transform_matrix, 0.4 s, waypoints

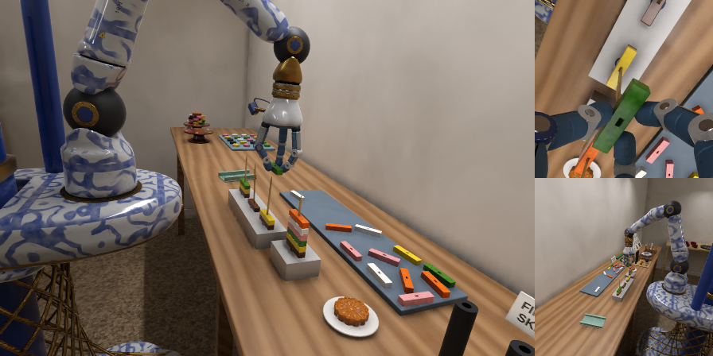R 431 -89 190, -4 0 -100, 100 0 -4, 20, tips 0 -18 147, 15 9 146, -14 9 146. Base. Camera 168 -730 383, 34 89 -31, 94 -33 7
matrix: -0.003 0.999 -0.039 0.431 1.000 0.003 0.000 -0.089 0.001 -0.039 -0.999 0.190; gripper: 0.020; thumb: 0.000 -0.018 0.147; index: 0.015 0.009 0.146; middle: -0.014 0.009 0.146
base: 0.000 0.000 0.000

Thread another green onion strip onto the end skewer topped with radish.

matrix: -0.001 0.999 -0.041 0.437 1.000 0.001 0.002 -0.095 0.002 -0.041 -0.999 0.190; gripper: 0.005; thumb: 0.000 -0.015 0.146; index: 0.013 0.008 0.145; middle: -0.012 0.007 0.145
